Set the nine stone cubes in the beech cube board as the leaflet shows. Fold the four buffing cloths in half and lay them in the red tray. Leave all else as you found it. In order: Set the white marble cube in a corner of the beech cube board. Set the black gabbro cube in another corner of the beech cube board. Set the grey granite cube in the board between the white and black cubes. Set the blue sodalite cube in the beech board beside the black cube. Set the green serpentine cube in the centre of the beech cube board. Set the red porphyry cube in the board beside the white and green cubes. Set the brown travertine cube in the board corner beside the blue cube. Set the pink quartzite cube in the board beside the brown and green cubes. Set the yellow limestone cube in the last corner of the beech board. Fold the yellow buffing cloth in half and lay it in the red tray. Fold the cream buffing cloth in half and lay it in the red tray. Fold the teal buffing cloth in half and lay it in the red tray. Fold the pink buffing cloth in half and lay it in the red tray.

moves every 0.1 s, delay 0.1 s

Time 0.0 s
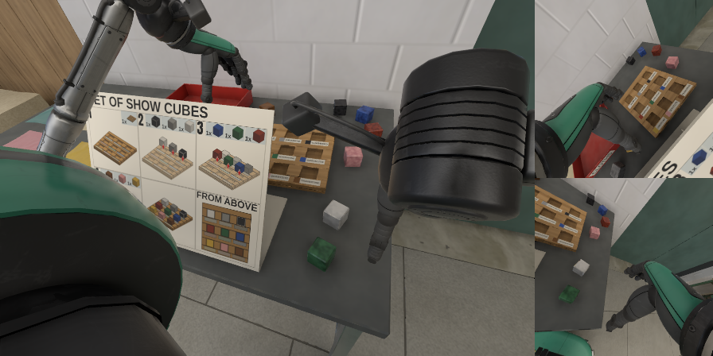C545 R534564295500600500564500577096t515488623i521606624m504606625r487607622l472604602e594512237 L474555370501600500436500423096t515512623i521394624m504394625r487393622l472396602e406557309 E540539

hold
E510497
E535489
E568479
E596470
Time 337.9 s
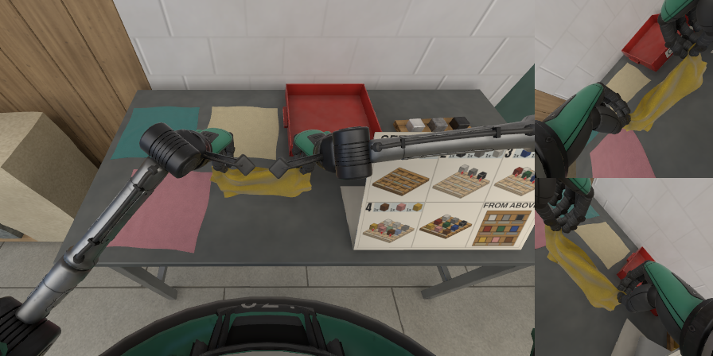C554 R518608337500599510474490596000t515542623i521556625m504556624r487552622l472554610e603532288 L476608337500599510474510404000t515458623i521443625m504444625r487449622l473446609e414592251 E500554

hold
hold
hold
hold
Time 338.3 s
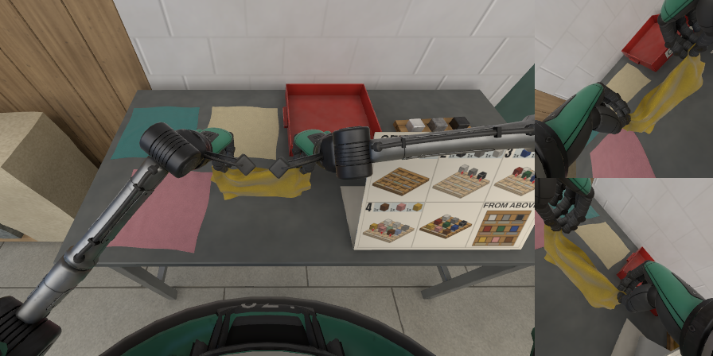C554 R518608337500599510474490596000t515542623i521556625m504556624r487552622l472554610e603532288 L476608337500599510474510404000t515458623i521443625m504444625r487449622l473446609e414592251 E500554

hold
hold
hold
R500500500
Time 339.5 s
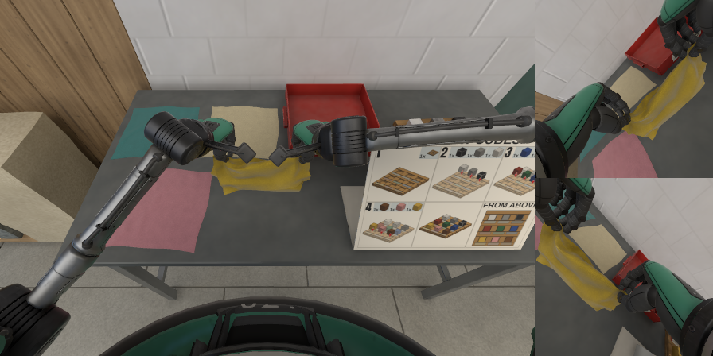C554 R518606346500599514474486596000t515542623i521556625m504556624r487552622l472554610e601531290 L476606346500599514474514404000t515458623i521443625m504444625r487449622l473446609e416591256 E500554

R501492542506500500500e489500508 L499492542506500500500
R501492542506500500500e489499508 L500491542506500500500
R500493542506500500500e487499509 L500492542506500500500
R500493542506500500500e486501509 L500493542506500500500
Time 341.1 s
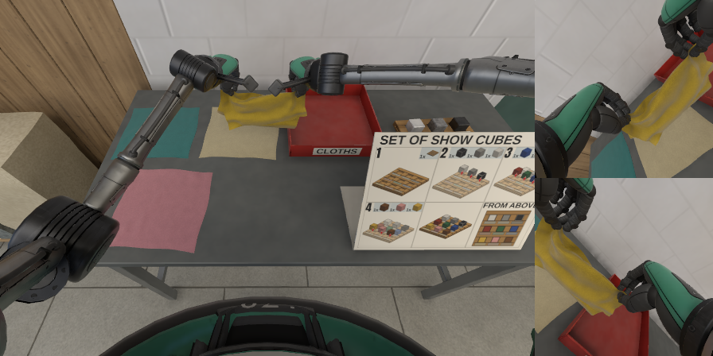C554 R518598394500594535474466590000t515542623i521556625m504556624r487552622l472554610e583532300 L476598394500594535474533409000t515458623i521443625m504444625r487449622l473446609e430579283 E500554

hold
hold
B501497500
B505488500
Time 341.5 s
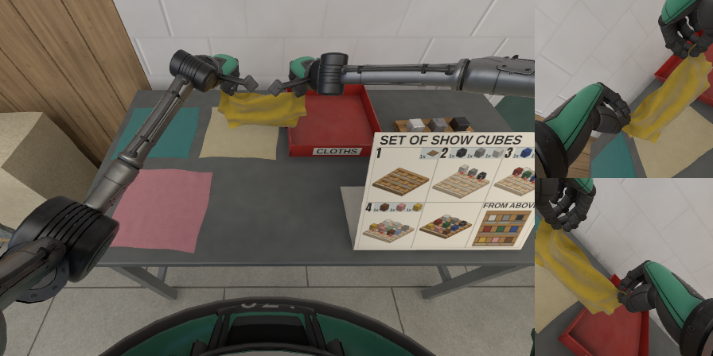C554 R518598394500594535474466591000t515542623i521556625m504556624r487552622l472554610e583532300 L476598394500594535474533409000t515458623i521443625m504444625r487449622l473446609e430579283 E500554

B510475500
B515464500
B518454500
B521447500
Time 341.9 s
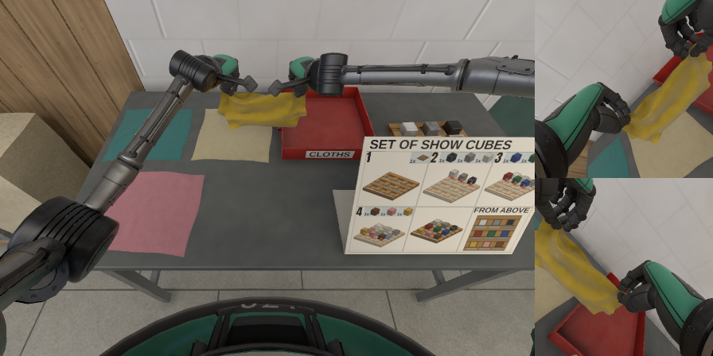C554 R518598394501594535474466590000t515542623i521556625m504556624r487552622l472554610e585532301 L477598394501594535475534409000t515458623i521443625m504444625r487449622l473446609e431580283 E500554

B523443500
B524443500
B523445500
B521448500
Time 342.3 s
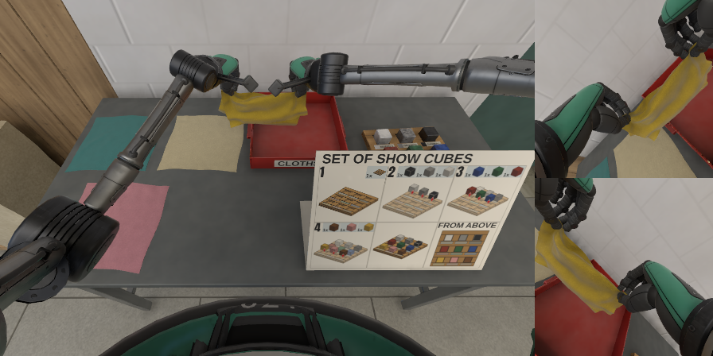C554 R518598394500594535474466591000t515542623i521556625m504556624r487552622l472554610e586532301 L476598394500594535474533409000t515458623i521443625m504444625r487449622l473446609e432579284 E500554

B518454500
B515463500
B511475500
B506487500
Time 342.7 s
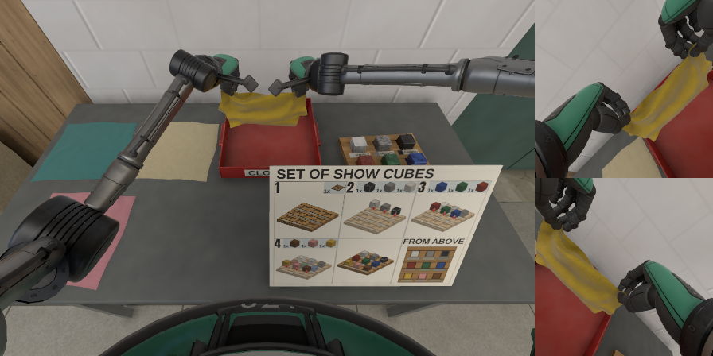C555 R518598394500594535474467591000t515542623i521556625m504556624r487552622l472554610e584532300 L476598394500594534474533409000t515458623i521443625m504444625r487449622l473446609e430579283 E500554

hold
hold
hold
hold
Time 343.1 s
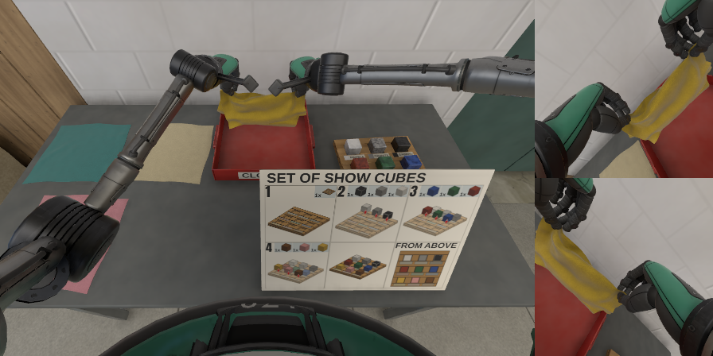C555 R518598394500594535474467591000t515542623i521556625m504556624r487552622l472554610e583532300 L476598394500594534474533409000t515458623i521443625m504444625r487449622l473446609e429579282 E500554

hold
hold
hold
hold
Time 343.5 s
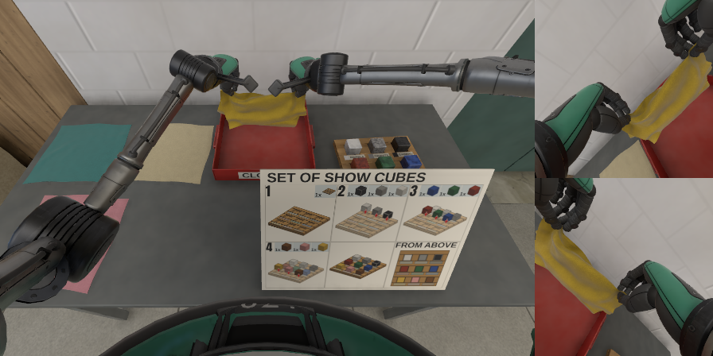C554 R518598394500594535474466591000t515542623i521556625m504556624r487552622l472554610e583532300 L476598394500594535474533409000t515458623i521443625m504444625r487449622l473446609e429579283 E500554

hold
hold
hold
hold
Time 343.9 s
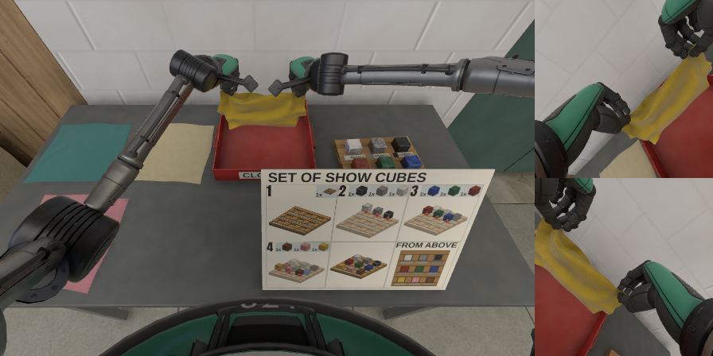C554 R518598394500594535474466591000t515542623i521556625m504556624r487552622l472554610e584532300 L476598394500594535475533409000t515458623i521443625m504444625r487449622l473446609e430579283 E500554

hold
hold
hold
hold
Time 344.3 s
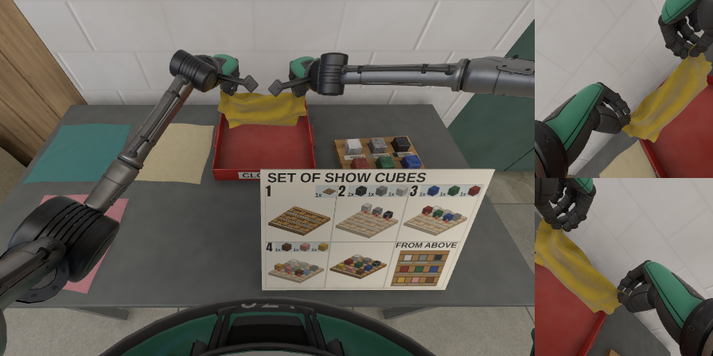C554 R518598394500594535474466591000t515542623i521556625m504556624r487552622l472554610e583532300 L476598394500594535474533409000t515458623i521443625m504444625r487449622l473446609e430579283 E500554

hold
hold
hold
hold
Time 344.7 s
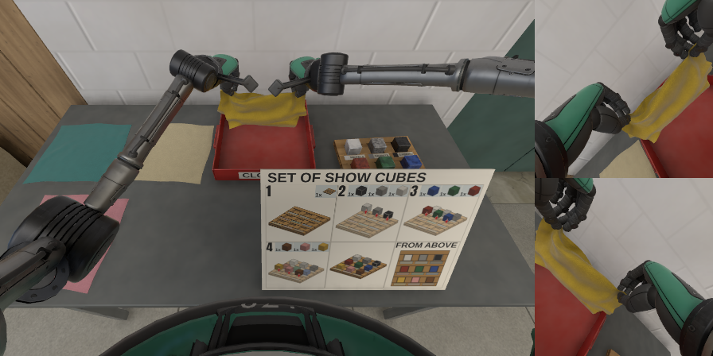C554 R518598394500594535474466591000t515542623i521556625m504556624r487552622l472554610e583532300 L476598394500594535474533409000t515458623i521443625m504444625r487449622l473446609e430579283 E500554

hold
hold
hold
hold
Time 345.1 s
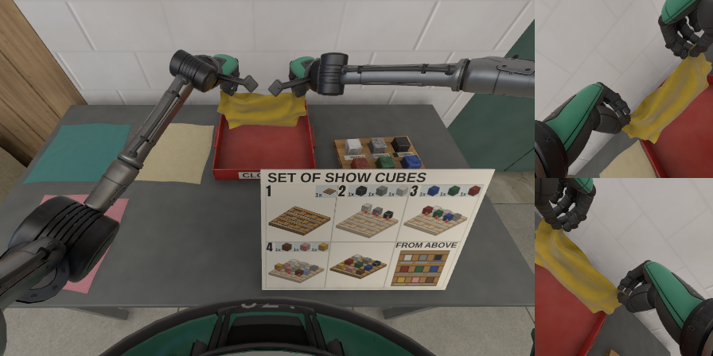C554 R518598394500594535474466591000t515542623i521556625m504556624r487552622l472554610e583532300 L476598394500594535474533409000t515458623i521443625m504444625r487449622l473446609e430579283 E500554

hold
hold
hold
hold
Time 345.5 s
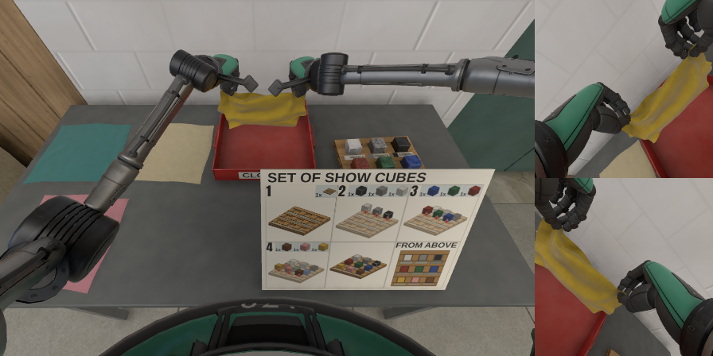C554 R518598394500594535474466591000t515542623i521556625m504556624r487552622l472554610e583532300 L476598394500594535474533409000t515458623i521443625m504444625r487449622l473446609e430579283 E500554

hold
hold
hold
R501503504 L500503504
R501508508501500500500 L501508508501500500500
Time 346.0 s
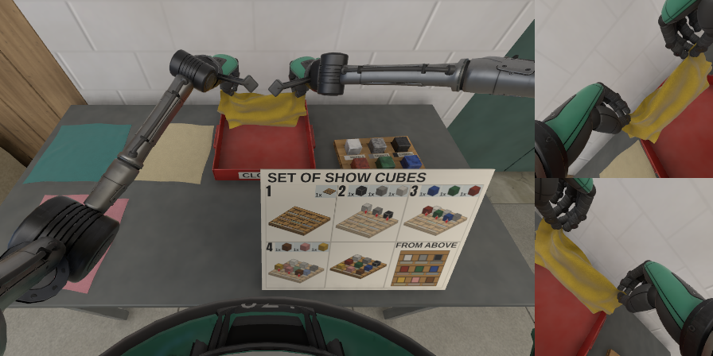C554 R518598394500594535474466591000t515542623i521556625m504556624r487552622l472554610e583532300 L476598394500594535475533409000t515458623i521443625m504444625r487449622l473446609e430579283 E500554

R501512510 L501512511
R501514512501500500500 L501515512501500500500
R501515511 L501516510e502496505
R501516508502500500500 L501516507502500500500e498495505
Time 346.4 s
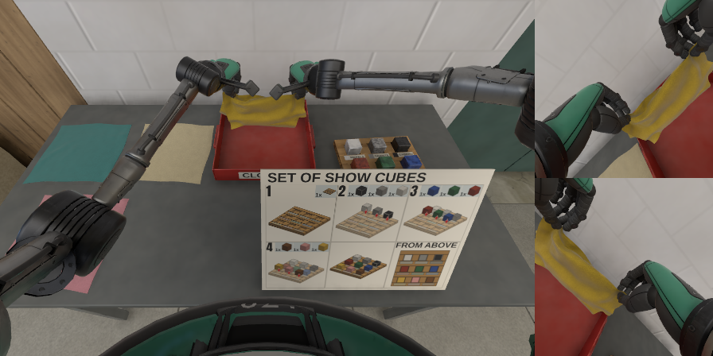C554 R518604399500593536474466590000t515542623i521556625m504556624r487552622l472554610e580536301 L477604399500593536474534410000t515458623i521443625m504444625r487449622l473446609e432578284 E500554

R501516504 L500516504e499497502
R500516501 L500517502500500500500e502500500
R500518500499500500500 L501518500499500500500
R500519499498500500500 L501519499498500500500
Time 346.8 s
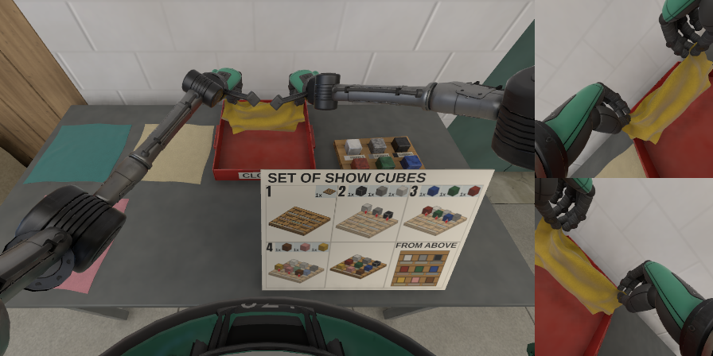C554 R519610401500593537474464590000t515542623i521556625m504556624r487552622l472554610e577541301 L477610401500593537474535410000t515458623i521443625m504444625r487449622l473446609e432577285 E500554

R500517499498500500500 L500518498498500500500
R500517497497500500500 L499517497497500500500
R499516494496500500500 L499516494496500500500
R499515491495500500500 L499515491495500500500
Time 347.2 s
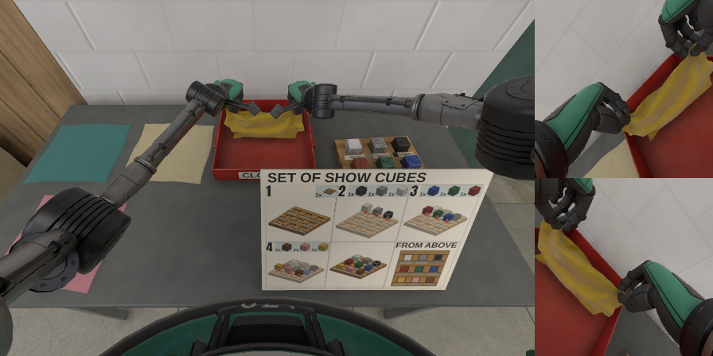C555 R519619400500595533474469591000t515542623i521556625m504556624r487552622l472554610e574545301 L477619400500595533474532409000t515458623i521443625m504444625r487449622l473446609e434578285 E500554

R499514487495500500500e500499500 L499514487495500500500
R500513486495500500500 L499513486495500500500
R500512486494500500500 L499512487495500500500
R499512486494500500500 L499512487494500500500
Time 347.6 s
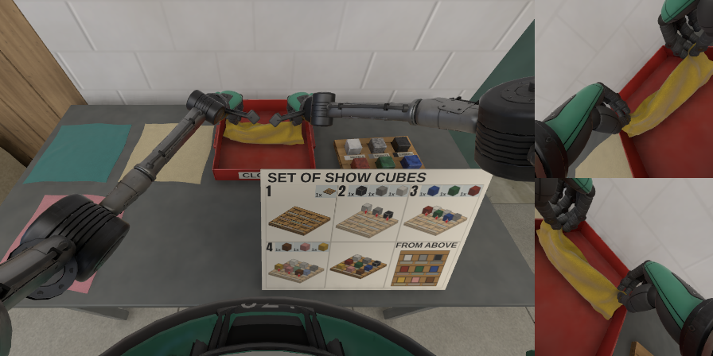C554 R518626394500597525474476593000t515542623i521556625m504556624r487552622l472554610e573545301 L477626394500597525474525407000t515458623i521443625m504444625r487449622l473446609e433580283 E500554

R499511486494500500500 L499511486494500500500
R499511486494500500500 L498511486494500500500
R499511486494500500500 L499511485494500500500
R499511485493500500500 L499510485493500500500
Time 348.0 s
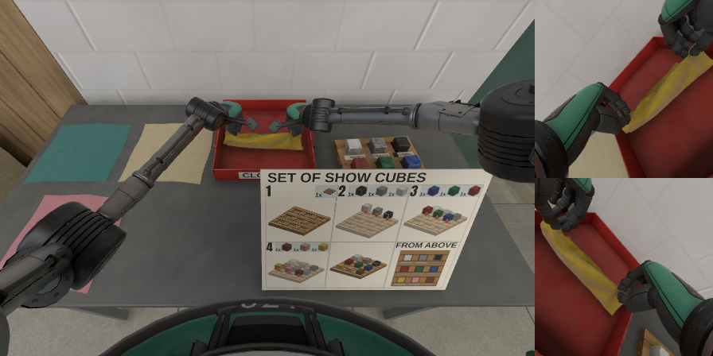C554 R518631388500599517474484595000t515542623i521556625m504556624r487552622l472554610e574546301 L476631388500599517474516405000t515458623i521443625m504444625r487449622l473446609e432581281 E500554

R500511485493500500500 L499510485493500500500
R500509486494500500500e500497501 L500509486494500500500
R499507488495500500500 L500508489495500500500
R499504492497500500500 L499505493497500500500
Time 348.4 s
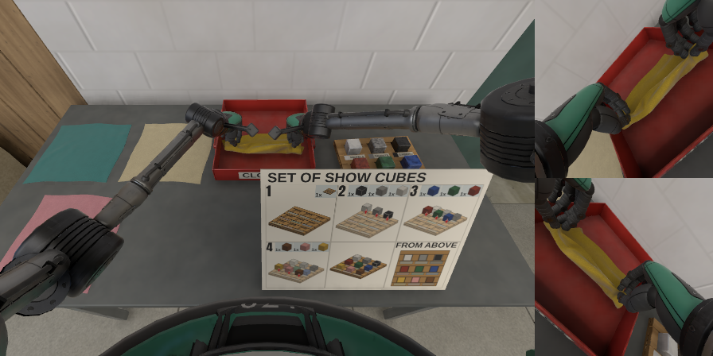C554 R518636381500600507474493596000t515542623i521556625m504556624r487552622l472554610e574546301 L476635381500600507475507404000t515458623i521443625m504444625r487449622l473446609e430583279 E500554

R500502496 L499502496498500500500
R500501498499500500500
hold
hold
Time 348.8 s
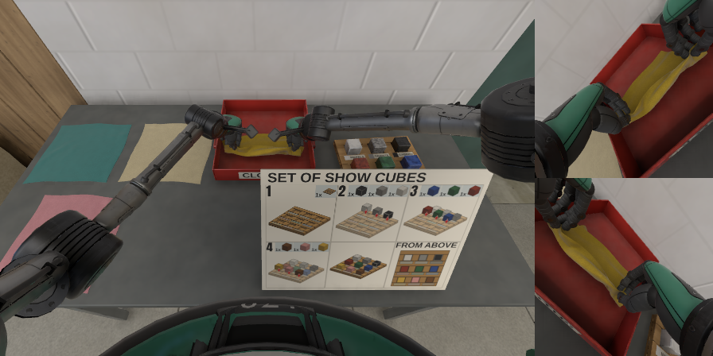C554 R517637380500600505474495596000t515542623i521556625m504556624r487552622l472554610e575545301 L475636380500600505475505403000t515458623i521443625m504444625r487449622l473446609e430583279 E500554

L500500500
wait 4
R500501498 L501501497
R499502495499500500500 L501503495499500500500
R499504493498500500500 L500505493498500500500
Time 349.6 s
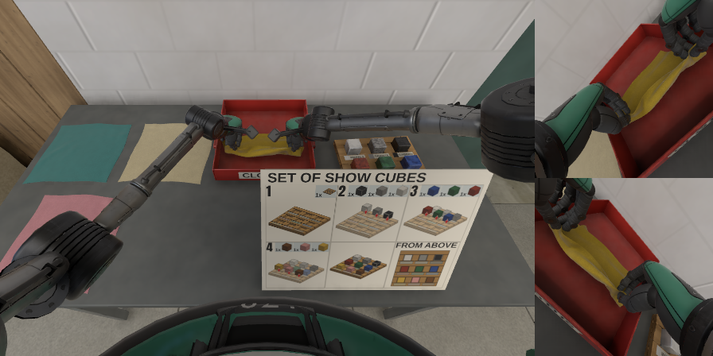C554 R517637379500600505474495596000t515542623i521556625m504556624r487552622l472554610e575545301 L476637379500600505475505403000t515458623i521443625m504444625r487449622l473446609e430583278 E500554

R500505492497500500500 L500506492497500500500
R500506491497500499500 L500507492496500500500
R500507492496500499500 L501507493496500500500
R499508492495500500500 L501508494496500500500
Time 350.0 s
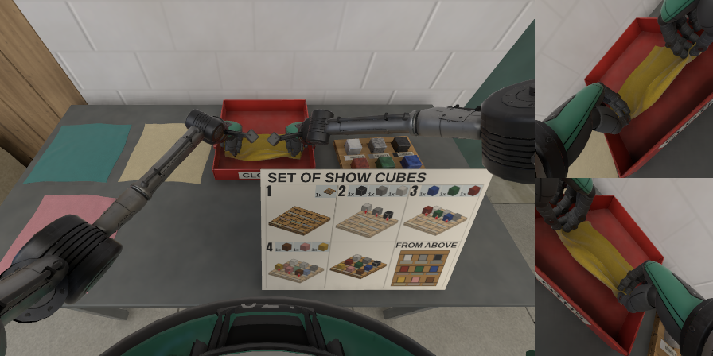C554 R517639376500600500474500596000t515542623i521556625m504556624r487552622l472554610e575546301 L476640376500600500475500403000t515458623i521443625m504444625r487449622l473446609e430584277 E500554

R499507493495500500500 L500508494496501500500
R500506495496500500500 L500507496496500499500
R501504497 L500505497497500500500
R501502498499500500500
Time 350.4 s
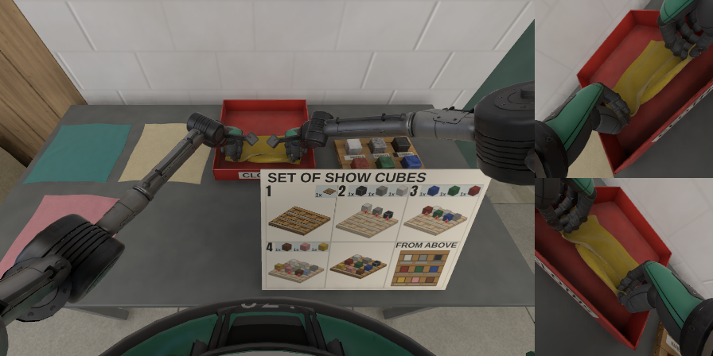C554 R517642373500600494474506596000t515542623i521556625m504556624r487552622l472554610e574547301 L476643373500600494475494403000t515458623i521443625m504444625r487449622l473446609e431584277 E500554

hold
R500500500 L500500500
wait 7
Rt500499500i499499500m500502501r500503500l500503500 Lt500499499i500502499m500499500r500497500l499497500
Rt500492501i500505500m500506501r500509500l500506500 Lt500507501i500496500m500495501r500491500l500493500
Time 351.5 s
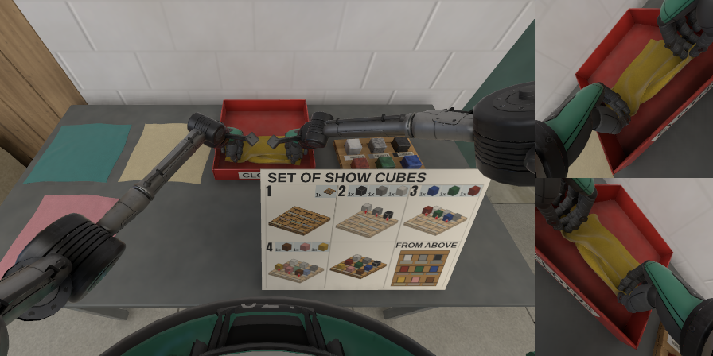C554 R517643373500600494474506596000t515542623i521556625m504556624r487552622l472554610e574547301 L476644373500600494474494404000t515458623i521443625m504444625r487449622l473446609e431584278 E500554

Rt500487502i500509501m500509501r500511500l500509500 Lt500512501i500492500m500492501r500487500l500489500
Rm500508500r500509500 Lt500512501i500491500m500492500r500489500
Rt500493501r500506500l500507500 Li500495500m500495500l500493500
Rl500506500 Ll500496500
